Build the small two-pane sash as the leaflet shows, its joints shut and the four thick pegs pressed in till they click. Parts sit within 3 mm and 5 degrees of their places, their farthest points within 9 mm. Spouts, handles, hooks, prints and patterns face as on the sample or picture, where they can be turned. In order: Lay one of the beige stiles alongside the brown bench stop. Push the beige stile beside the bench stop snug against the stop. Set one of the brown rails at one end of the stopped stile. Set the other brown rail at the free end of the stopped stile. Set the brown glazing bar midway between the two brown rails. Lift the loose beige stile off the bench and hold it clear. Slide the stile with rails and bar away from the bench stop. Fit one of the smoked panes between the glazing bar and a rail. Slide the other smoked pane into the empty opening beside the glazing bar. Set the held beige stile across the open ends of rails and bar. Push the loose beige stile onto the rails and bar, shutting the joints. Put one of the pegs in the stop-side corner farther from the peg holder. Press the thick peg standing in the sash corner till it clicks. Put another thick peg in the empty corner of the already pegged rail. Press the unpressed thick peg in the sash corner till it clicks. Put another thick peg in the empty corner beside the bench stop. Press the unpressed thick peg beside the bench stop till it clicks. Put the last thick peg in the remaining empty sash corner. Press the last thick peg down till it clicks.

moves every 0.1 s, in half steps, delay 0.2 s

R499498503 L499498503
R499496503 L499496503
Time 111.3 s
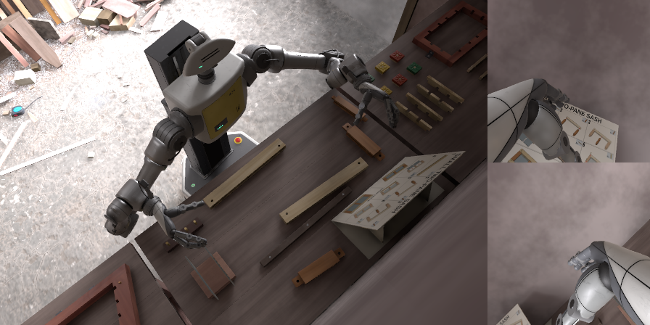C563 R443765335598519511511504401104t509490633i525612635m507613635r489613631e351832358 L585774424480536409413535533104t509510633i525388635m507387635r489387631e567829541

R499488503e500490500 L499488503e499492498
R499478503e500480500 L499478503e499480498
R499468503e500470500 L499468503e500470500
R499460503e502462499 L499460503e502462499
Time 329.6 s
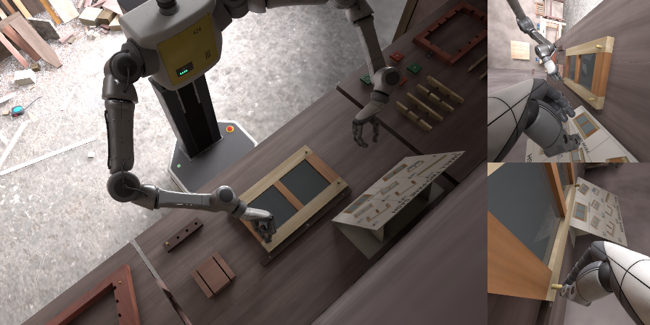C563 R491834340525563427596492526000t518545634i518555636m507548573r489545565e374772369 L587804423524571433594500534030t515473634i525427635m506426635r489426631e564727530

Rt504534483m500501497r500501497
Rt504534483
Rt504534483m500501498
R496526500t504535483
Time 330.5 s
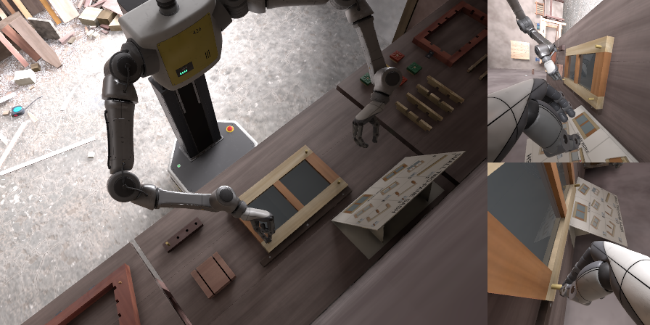C563 R491833340525564427596492526000t518546634i518555635m507549568r489546561e374772368 L587805423524571434594500534030t515473634i525427635m506426635r489426631e564727529

R496474502t503528487i505472486
R495486504t503525488i505473487m500500501
Rt503524489i505474488r500500501
Rt503525489i505473487m500499502
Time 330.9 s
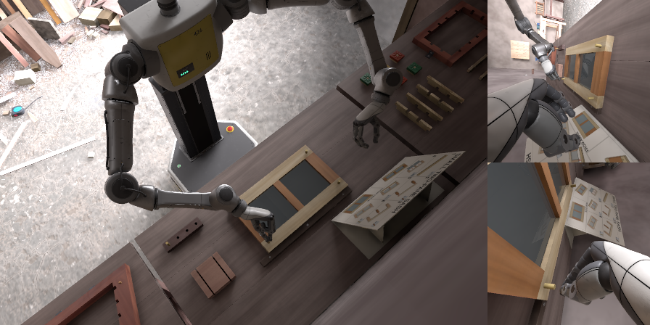C563 R492829340525564428596493526000t518547634i518556636m507549568r489546561e373768366 L587805423524571434594500534030t515473634i525427635m506426635r489426631e564727530

Rt503526489
Rt503525489
R498498501t504518492i504480491m500501498r500501498
Rt502510495i502488495m500500497
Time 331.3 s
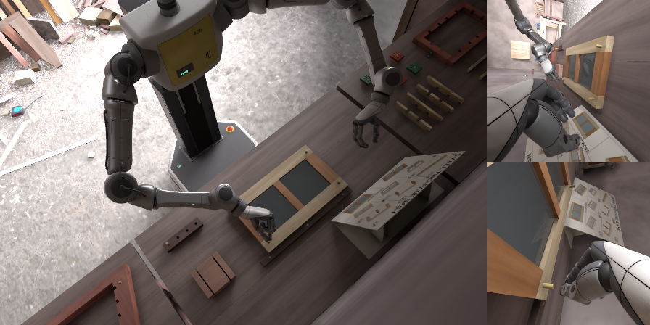C563 R491829340525564428596493526000t518546634i518556636m507548570r489546561e373767366 L587805423524571434594500534030t515473634i525427635m506426635r489426631e564727530

Rt501506497i501493498m500501497r500501498
Rt501503498i501497499m500501498
R494498501t501502498i501497499m500501500r500499500
R483498501t500500499i501500500m500499504r500498504
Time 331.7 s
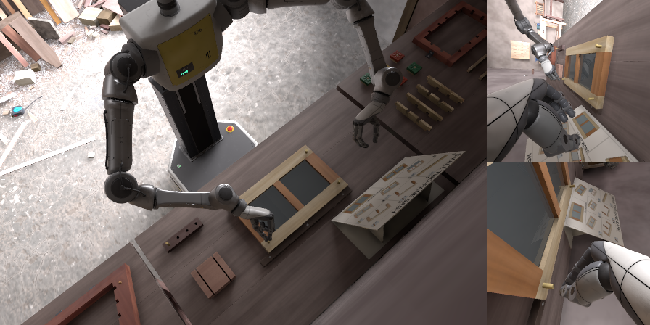C563 R491829340525564428596493526000t518545634i518557636m507549567r489547559e373767366 L587804423524571434594500534030t515473634i525427635m506426635r489426631e564727530

R465496500500502500500t500499499i500505501m500500508r500497507
R438496499500504500500t499494500i498511502m500499509r500496508e453490499
R414496499500506500500t500498500i499507501r500498508e433486502
R396496499500508500500t500496500i499508500m499499506e420484508
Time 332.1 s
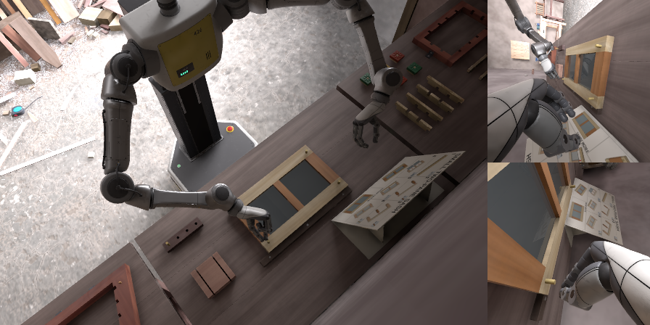C563 R487829340524564427596493525000t517541634i519555636m507548572r489545565e370767366 L587805423524571434594500534030t515473634i525427635m506426635r489426631e564727530

R390496499500508500500t500499500i499508501
R388496500499508503500t499496500i498509500
R388496500499508503500t499494500i499507499m500500501
R390496499499510503500
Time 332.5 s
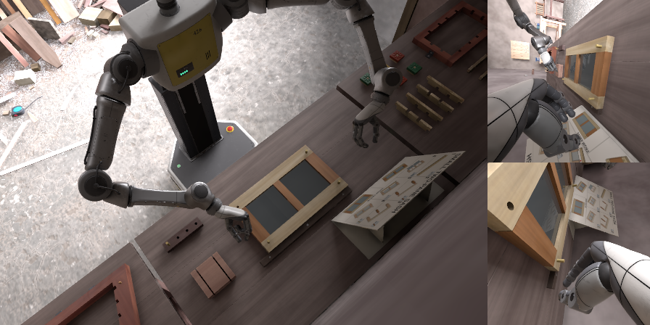C563 R466828339520565426598493521002t516537634i517564637m506547579r489543571e353763368 L587804423524571434594500534030t515473634i525427635m506426635r489426631e564727530

R388496500500510500500e419470525
R388496500500508500500
R388496500499508503500
R388496500499508503500t500500501i499501500
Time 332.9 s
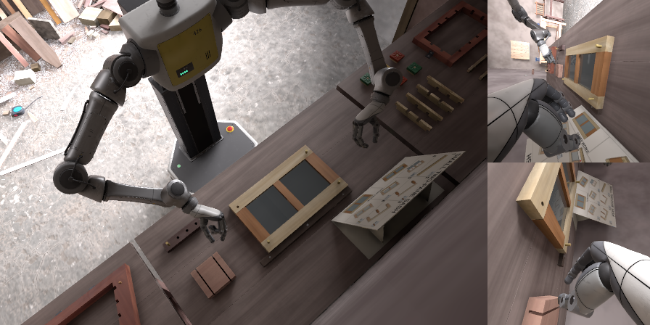C563 R443827339515565425599494514010t516532634i517569635m507548580r489543571e334758373 L587805423524571434594500534030t515473634i525427635m506426635r489426631e564727530

R390496499499508503500
R390496499500508500500t500501500
R392496498500510500500t500501500e445450534
R399498500501508502500
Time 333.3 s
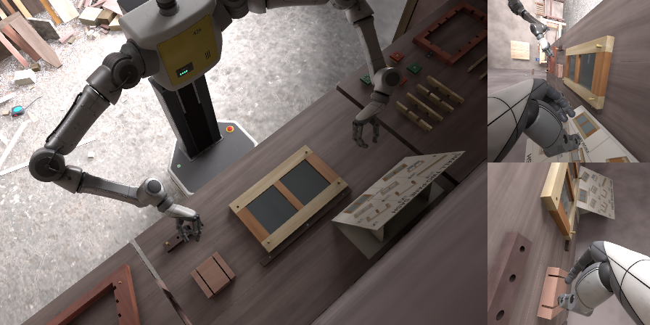C563 R420826339510565424599495509011t515532634i516569635m507548580r489543571e318749380 L587804423524571434594500534030t515473634i525427635m506426635r489426631e564727530

R414498499499506503500
R436506500499506503500
R461514500
R483522501
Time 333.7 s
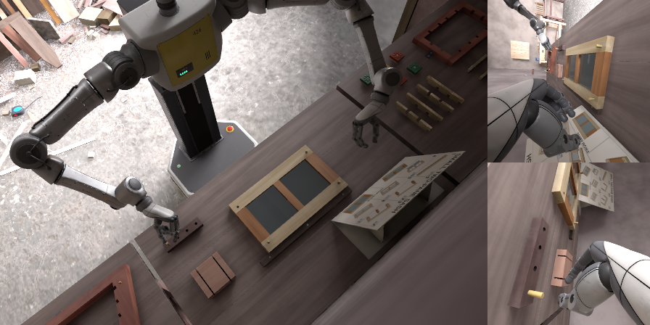C563 R400826338505564424600496504010t516532634i516569635m507548580r489543571e307739387 L587804423524571434594500534030t515473634i525427635m506426635r489426631e564727530

R494524501
R499514503
R499504503
hold
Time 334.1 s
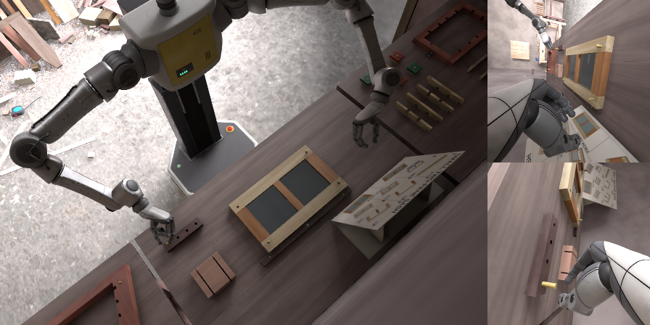C563 R397830338504565424600496503010t516532634i516569635m507548580r489543571e306740389 L587805422524571434594500534030t515473634i525427635m506426635r489426631e564727530

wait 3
R501498502
hold
R501498502
hold
hold
R499504503499500498500
R499512503
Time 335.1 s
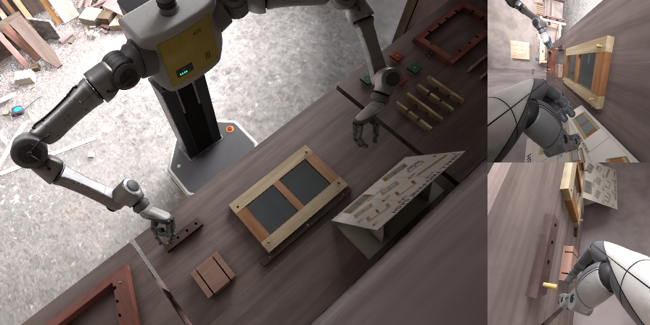C563 R397831338504565424600497503010t516532634i516569635m507548580r489543571e306741389 L587804422524571434594500534030t515473634i525427635m506426635r489426631e564727530

R499520503
R499524503
R499522503
R498516501
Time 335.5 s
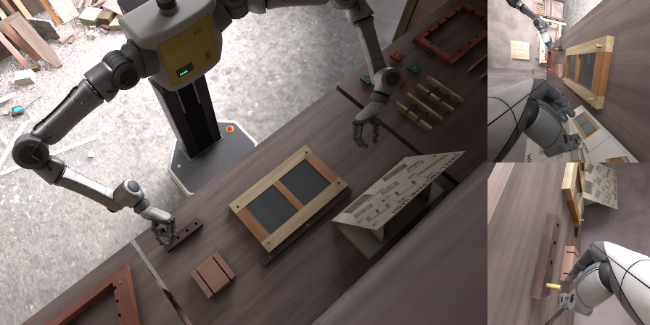C563 R397833338505564424600496503010t516532634i516569635m507548580r489543571e306743389 L587804422524571434594500534030t515473634i525427635m506426635r489426631e564727530

hold
R499500503
hold
Rt500504500i500498500
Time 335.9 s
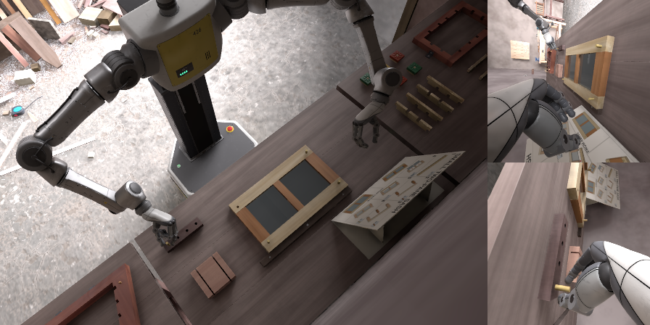C563 R397837338505564424600496503010t516532634i516569635m507548580r489543571e306747389 L587804422524571434594500534030t515473634i525427635m506426635r489426631e564727530

Rt501505500i501496500
Rt501505500
Rt501505500i501496500
Rt501504500i500496500
Rt501504500
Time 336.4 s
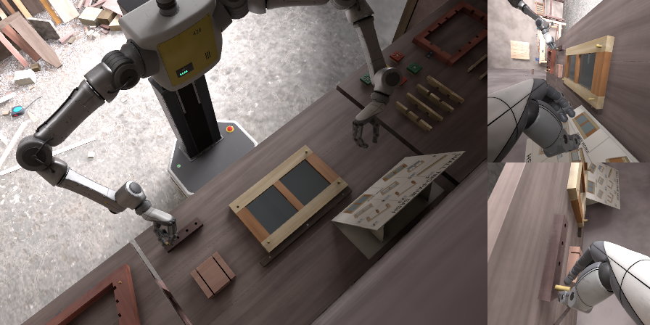C563 R397837339505564424600496503004t516537634i517566636m507547580r489543571e306747389 L587804422524571434594500534030t515473634i525427635m506426635r489426631e564727530

Rt501504500i500496500
Rt500503499i500497499
Rt502509497i502491497m500500498r500501498
Rt503514494i503486494m500500496r500500497
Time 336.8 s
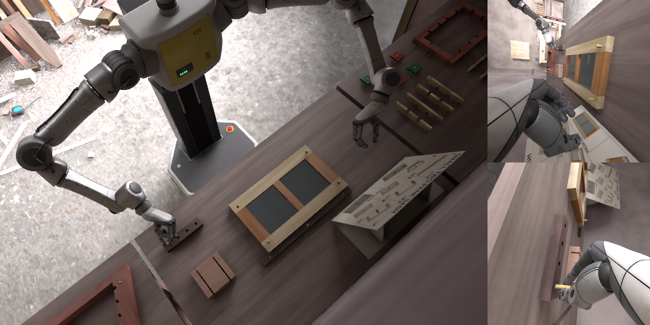C563 R397837339505564424600496503000t517540635i517563636m507547580r489543571e306747389 L587804422524571434594500534030t515473634i525427635m506426635r489426631e564727530

Rt501515494i502485494r500500497
R500498500499500498500t501515494i502485494m500500497r500500497
Rt501515495m500500497r500500497
Rt501516495m500500497r500500497
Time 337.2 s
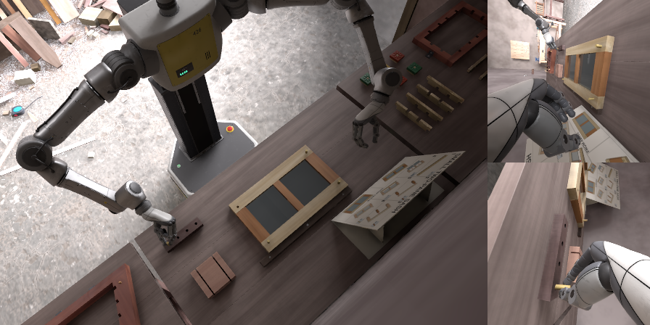C563 R397837339505564424600496503000t517541634i518561635m507548577r489543568e306747389 L587805422524571434594500534030t515473634i525427635m506426635r489426631e564727530

Rt501516495m500500497r500501497
R499494503t501516495m500500497r500501497
R499484503t501516494m500500497r500501497
R499472503t501516494m500500497r500501497
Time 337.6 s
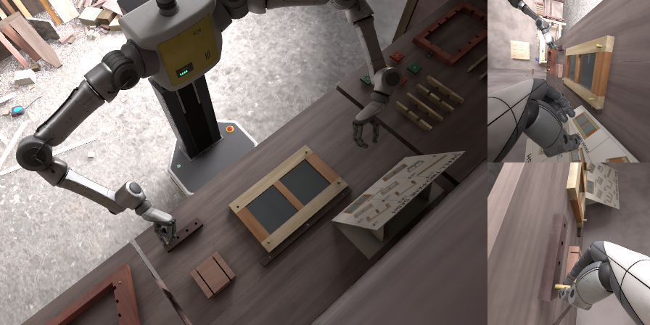C563 R397837338505564423600495503000t517541634i518561635m507548573r489544565e306747390 L587804422524571434594500534030t515473634i525427635m506426635r489426631e564727530

R501462502t501516494m500500497
R501454502t501515495m500501497r500501499
R504446505t501515495r500501499
R516450510500498500500t501515494e508462488
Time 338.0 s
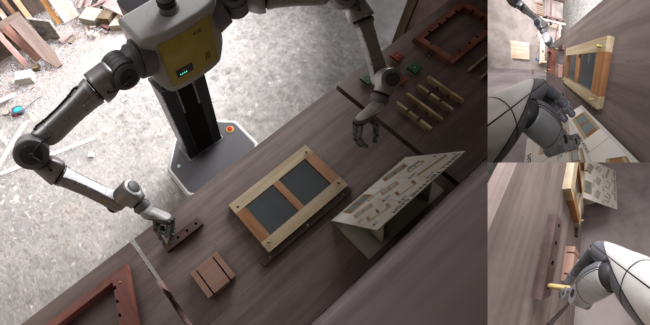C563 R397832338505564423600495503000t517541634i518561635m507548570r489545561e305743389 L587804422524571434594500534030t515473634i525427635m506426635r489426631e564727530

R533466520500496500500t501516494e513486485
R556482532500494500500t501516494
R575494545500490500500t501515495
R588496550500488500500t501515495
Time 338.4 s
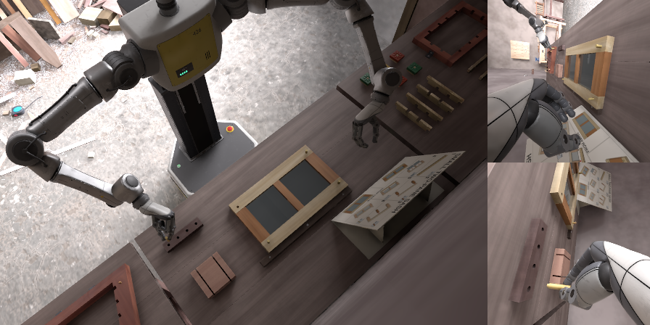C563 R401823340506564424600495504000t517541634i518561635m507549568r489546560e306736388 L587804423524571434594500534030t515473634i525427635m506426635r489426631e564727530

R593498555500488500500t501515494
R595498556500488500500t501516494i502486495e555556466
R595498556500488500500t501516494
R595496556500488500500t501515495
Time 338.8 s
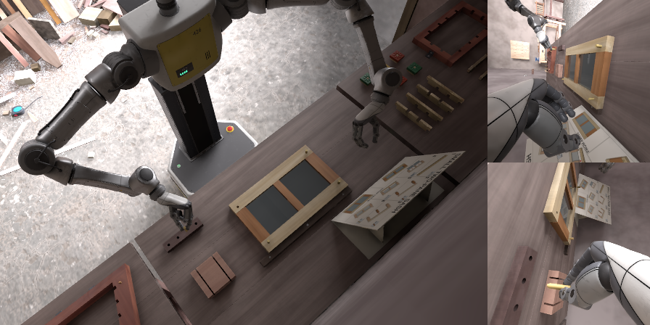C563 R418822350512564424599495511000t517541634i518561635m507549568r489546560e313746383 L587804422524571434594500534030t515473634i525427635m506426635r489426631e564727530

R595496556500488500500t501515495
R595496554500488500500t501515495e579552471
R595498554500488500500t501515495e586548472
R588498550500488500500t501515495e583542476
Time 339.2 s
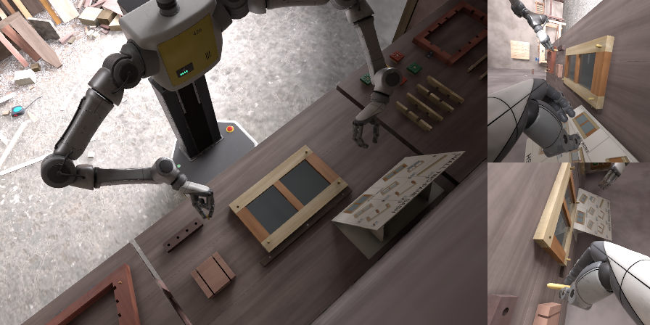C563 R438822361518564426598496520000t517541634i517561635m507549568r489546560e326757377 L587805422524571434594500534030t515473634i525427635m506426635r489426631e564727530

R578498546500490500500t501515494
R558504535500492500500t501515494
R535518524t501515494
R517530512502496499500t501515495i503485495
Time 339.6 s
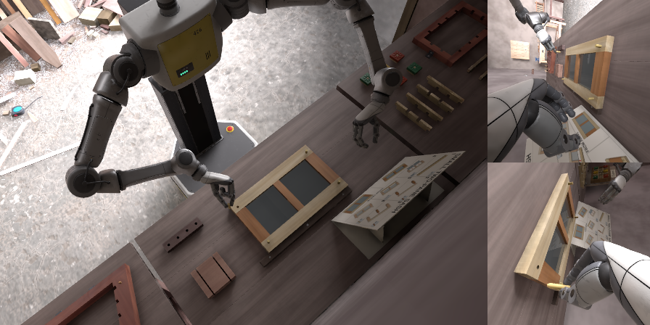C563 R457822372523564427596496527000t517541634i517561635m507549568r489546560e342767372 L587805423524571434594500534030t515473634i525427635m506426635r489426631e564727530

R504532505t501515495
R498522501t501515495
R498510501t501515494
R498502501t501515494
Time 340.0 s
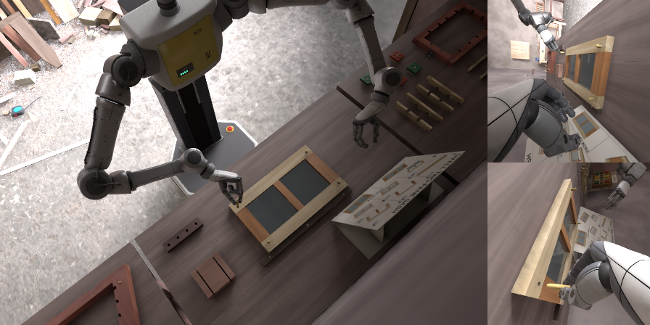C563 R462827375525565428595496530000t517541634i518561636m507549568r489546560e347772373 L587805423524571434594500534030t515473634i525427635m506426635r489426631e564727530

Rt501515494
Rt501515495
Rt501515495i501485494
Rt501515495
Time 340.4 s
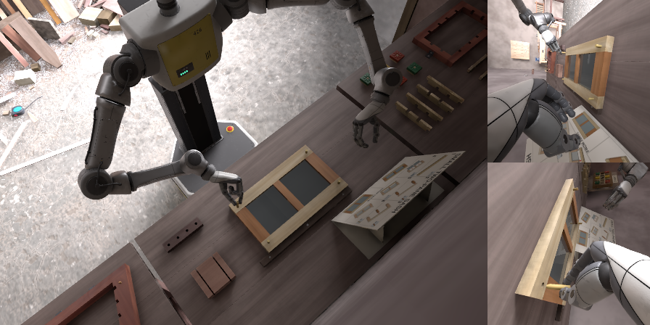C563 R463829375525565428595496530000t517541634i519561636m507549568r489546560e347773374 L587805423524571434594500534030t515473634i525427635m506426635r489426631e564727530

R496498500t502515494
Rt501516494
Rt501516494
Rt501516495
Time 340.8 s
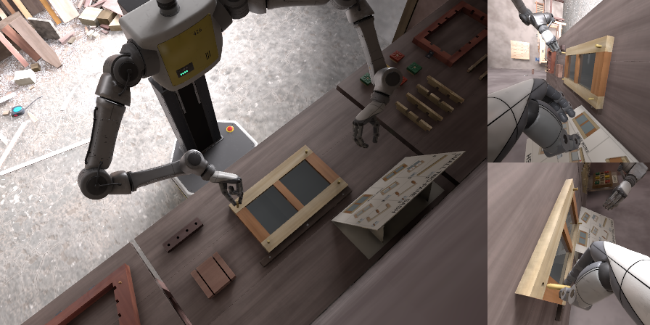C563 R462829375525565428595496530000t517541634i517561635m507549568r489546560e347773374 L587805423524571434594500534030t515473634i525427635m506426635r489426631e564727530

Rt501516495
R498500501t501516494
R499502503498500505500t501516494
R500504504495500509500t501516494
